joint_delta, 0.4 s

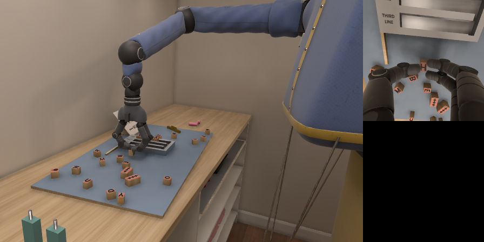R joints 91 26 -111 104 -70 -4 -10, 704 -59 48, 0 1 -100, -100 4 0, 10, tips 0 -17 159, 15 15 161, -15 15 161. Torso joints 802. Base. Camera 328 868 455, 19 -94 -28, -98 -21 5

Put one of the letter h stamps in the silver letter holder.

R542577504582478515512490t500503498i500497499m500497498 B500500499
